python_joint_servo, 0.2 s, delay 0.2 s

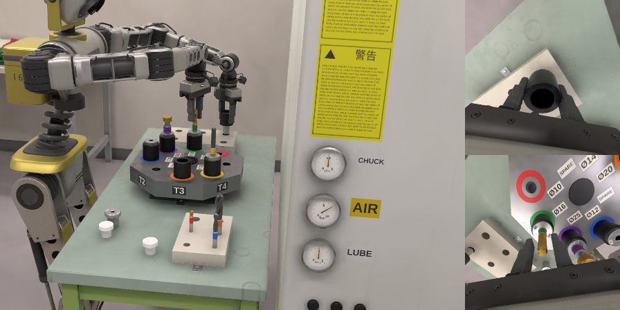R joints 94 -18 -95 64 -84 86 -72, 386 171 194, 0 0 -100, -44 -90 0, 31. L joints 85 67 -99 79 -89 76 -125, 463 447 110, 0 0 -100, 68 -73 0, 50. Torso joints 471. Base. Camera 668 -1637 767, -8 93 -36, 99 10 5
right.servo_j([1.643, -0.316, -1.666, 1.124, -1.461, 1.495, -1.257])
right.gripper.move(0.031)
left.servo_j([1.482, 1.162, -1.736, 1.379, -1.558, 1.323, -2.178])
left.gripper.move(0.050)
torso.move(0.471)
base.move(0.000, 0.000, 0.000)

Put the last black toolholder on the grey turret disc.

right.servo_j([1.734, -0.223, -1.588, 1.259, -1.405, 1.568, -1.200])
right.gripper.move(0.059)
left.servo_j([1.554, 1.161, -1.694, 1.487, -1.566, 1.433, -2.069])
left.gripper.move(0.040)
